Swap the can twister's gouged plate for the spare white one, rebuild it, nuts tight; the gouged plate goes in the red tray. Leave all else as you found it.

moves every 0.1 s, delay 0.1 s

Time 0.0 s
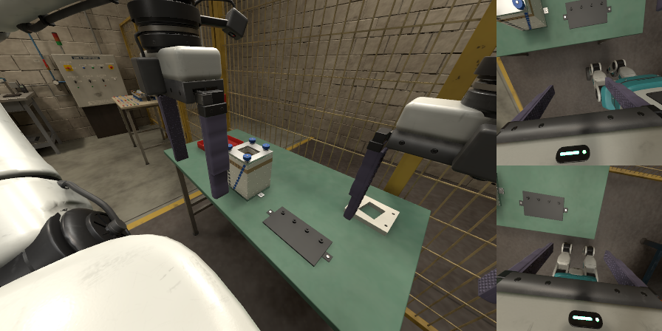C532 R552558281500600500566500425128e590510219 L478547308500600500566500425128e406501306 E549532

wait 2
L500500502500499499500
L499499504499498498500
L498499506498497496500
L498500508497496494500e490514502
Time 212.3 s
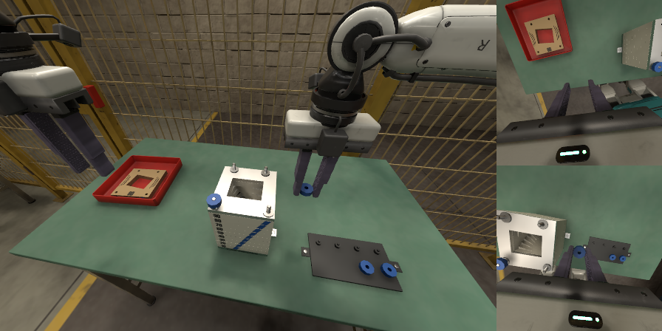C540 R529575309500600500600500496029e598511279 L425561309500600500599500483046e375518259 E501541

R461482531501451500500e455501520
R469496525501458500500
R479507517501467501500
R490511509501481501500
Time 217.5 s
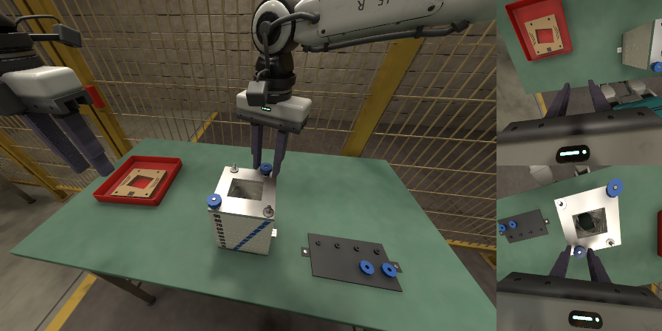C540 R511574324500600500409500542040e571495280 L425561309500600500599500483046e375518259 E501541

R500500500500443500500
R500500500500442500500
R500501500500442500500
R500501500500443500500e504511506
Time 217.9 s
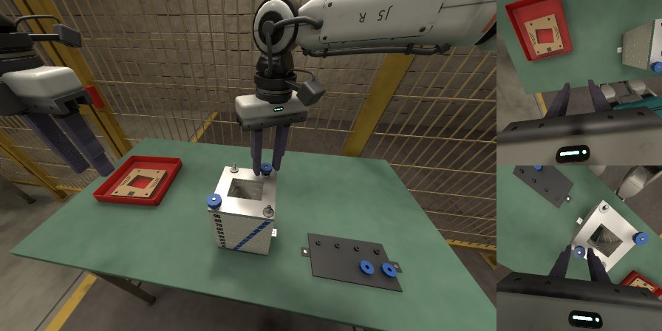C540 R511574324500600500409500458040e575502284 L425561309500600500599500483046e375518259 E501541

R500500500500443500500
R500500500500442500500
R499500500500442500500
R500500500500443500500e501506503
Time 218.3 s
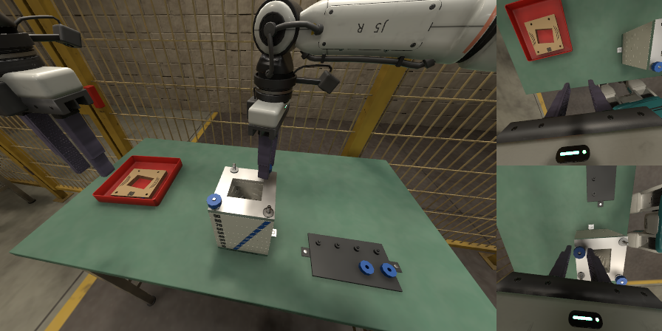C540 R511575324500600500474500404040e577508287 L425561309500600500599500483046e375518259 E501541

R500500500500443500500
R500500500500442500500e501506503
R500501500500442500500
R499500500500442500500
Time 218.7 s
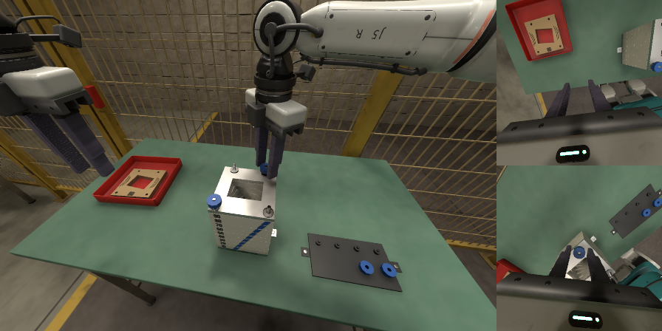C540 R511575324500600500557500418040e578511289 L425561309500600500599500483046e375518259 E501541

R500500500500443500500
R500500500500443500500
R500500500500442499500e499507503
R500500500500442499500
